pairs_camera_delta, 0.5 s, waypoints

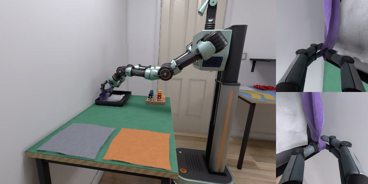R -238 -56 1372, -73 67 15, -68 -73 -6, 0, tips 0 -6 142, 12 6 144, -12 7 144. L -271 -11 1188, -68 61 42, 69 73 5, 0, tips 0 10 143, 12 -2 146, -12 -3 144. Base. Camera 386, 2 -97 -24

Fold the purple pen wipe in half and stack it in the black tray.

R: position x=+20 y=+20 z=+1 rotation rx=-1.0 ry=+1.7 rz=-4.8 thumb thumb_x=+0 thumb_y=+16 thumb_z=-9 index index_x=+0 index_y=-13 index_z=-6 middle middle_x=+0 middle_y=-13 middle_z=-7 | L: position x=+19 y=+20 z=+1 rotation rx=-0.6 ry=+1.2 rz=-4.7 thumb thumb_x=+0 thumb_y=-18 thumb_z=-9 index index_x=+0 index_y=+17 index_z=-9 middle middle_x=+0 middle_y=+13 middle_z=-6
